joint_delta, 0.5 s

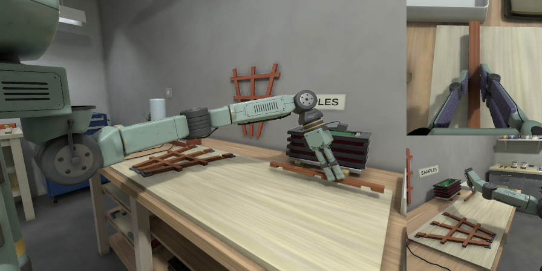R joints -1 95 82 48 73 78 42, 856 -377 68, 1 -46 -89, -100 -2 0, 21. Torso joints 621. Base. Camera 144 -514 311, 68 70 -19, 71 -70 -2

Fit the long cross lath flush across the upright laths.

R364530514697533437262479 B500500500
